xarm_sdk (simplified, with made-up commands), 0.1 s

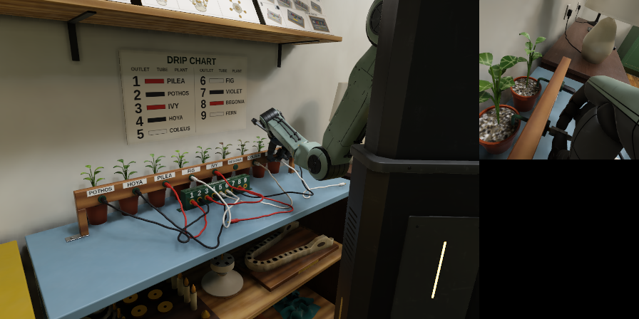R 678 202 879, 24 20 -95, 63 -78 -1, 0, tips 21 42 128, 25 67 131, 8 55 75, -13 52 67. Base. Camera -625 328 1263, 96 2 -28, 3 -100 1
arm.set_servo_cartesian([678.5, 201.7, 878.6, -179.6, -18.0, 38.8])
arm.set_gripper_position(0)
arm.move_thumb(21.1, 42.0, 127.9)
arm.move_index(24.9, 67.0, 130.7)
arm.move_middle(8.3, 54.6, 75.3)
arm.move_ring(-13.4, 52.2, 67.3)
base.move(0.0, 0.0, 0.0)

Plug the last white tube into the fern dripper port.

arm.set_servo_cartesian([682.5, 208.3, 879.9, -179.7, -18.1, 39.1])
arm.move_thumb(26.9, 59.6, 118.7)
arm.move_index(27.6, 50.7, 120.5)
arm.move_middle(8.4, 54.6, 75.4)
arm.move_ring(-13.4, 52.1, 67.4)
base.move(-0.2, 0.0, 0.0)
